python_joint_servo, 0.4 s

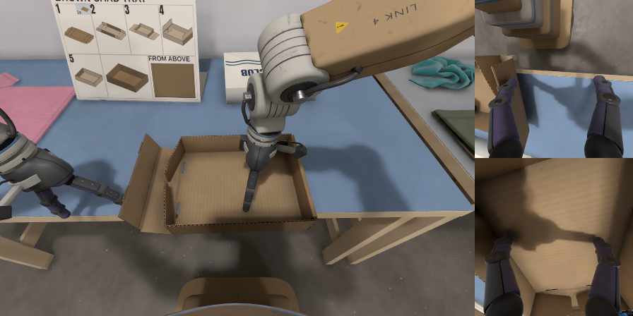R joints 122 -5 -122 95 -49 24 25, 375 -34 815, 1 7 -100, -97 22 0, 126, tips 0 -75 145, 0 75 146. L joints 123 63 -109 134 -73 23 75, 281 286 852, -8 -25 -96, -4 97 -25, 126, tips 0 75 146, 0 -71 147. Torso joints 373. Base. Head 0 52. Camera 109 3 1234, 62 0 -79, 0 -100 0
right.servo_j([2.136, -0.083, -2.128, 1.666, -0.860, 0.412, 0.435])
right.gripper.move(0.126)
right.move_thumb(0.000, -0.075, 0.145)
right.move_index(0.000, 0.075, 0.146)
left.servo_j([2.146, 1.091, -1.906, 2.332, -1.270, 0.401, 1.314])
left.gripper.move(0.126)
left.move_thumb(0.000, 0.075, 0.146)
left.move_index(0.000, -0.071, 0.147)
torso.move(0.373)
base.move(0.000, 0.000, 0.000)
head.move(0.001, 0.906)

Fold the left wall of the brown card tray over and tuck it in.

right.servo_j([2.117, -0.083, -2.137, 1.653, -0.851, 0.417, 0.422])
right.gripper.move(0.119)
right.move_thumb(0.000, -0.067, 0.149)
right.move_index(0.000, 0.066, 0.150)
left.servo_j([2.130, 1.008, -1.891, 2.295, -1.256, 0.398, 1.370])
left.move_thumb(0.000, 0.074, 0.146)
left.move_index(0.000, -0.083, 0.142)
